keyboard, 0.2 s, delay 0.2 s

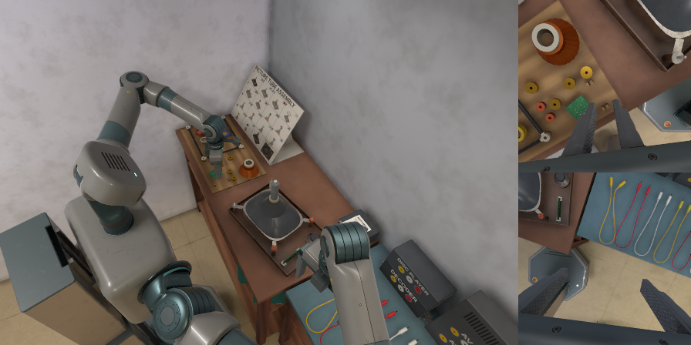R 160 765 269, 0 100 0, 63 0 -78, 128. L -154 1044 887, -1 100 -1, 6 -1 -100, 30. Base. Camera 1144, 1 76 65, 100 -2 0

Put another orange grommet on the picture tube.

L> a12 f15 w40
